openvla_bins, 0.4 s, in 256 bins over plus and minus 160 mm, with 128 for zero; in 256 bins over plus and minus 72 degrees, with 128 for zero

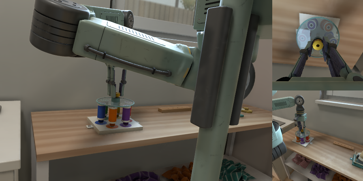R -71 2 777, -8 98 18, -83 4 -56, 27. Base. Camera 280, 9 -98 -18

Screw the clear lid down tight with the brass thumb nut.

128 128 128 124 171 136 41 128 128 128
